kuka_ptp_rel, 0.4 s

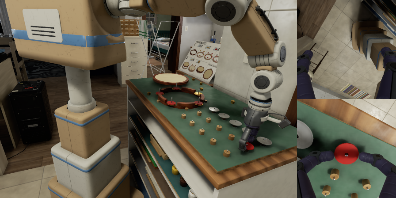R joints 81 102 -130 73 -43 15 -96, 72 -700 907, 0 0 -100, -95 31 0, 42, tips 0 -29 130, 0 29 131. L joints -10 147 23 125 -53 44 -112, 293 340 1244, 0 0 -100, 0 -100 0, 126, tips 0 75 146, 0 -74 147. Torso joints 642. Base. Camera -533 -633 1290, 81 43 -40, 47 -88 3

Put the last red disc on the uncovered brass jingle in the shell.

R: PTP_REL {A1 -0.08, A2 -0.14, A3 -0.22, A4 -0.14, A5 0.24, A6 0.19, A7 -0.15}
R: GRIP(31.2)
R: SET_thumb({thumb_x 0.0, thumb_y 6.0, thumb_z -1.1})
R: SET_index({index_x 0.0, index_y -6.1, index_z -1.4})
